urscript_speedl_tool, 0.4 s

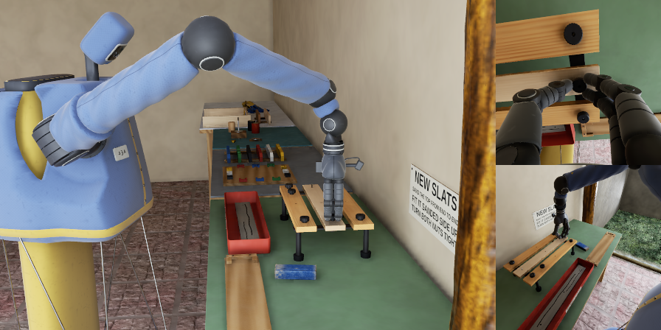R 234 508 1535, 0 100 1, -12 1 -99, 16, tips 0 -21 176, 15 18 177, -15 18 177. Base. Camera 650, -1 23 97, 100 3 0

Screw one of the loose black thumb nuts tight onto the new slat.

speedl(in_tool([0.005, 0.004, 0.000, 0.00, 0.00, 1.65]), a=5)
rq_move(253)
set_thumb([0.000, 0.000, 0.000])
set_index([0.000, 0.000, 0.000])
set_middle([0.000, 0.000, 0.000])
set_base([0.000, 0.000, 0.000])
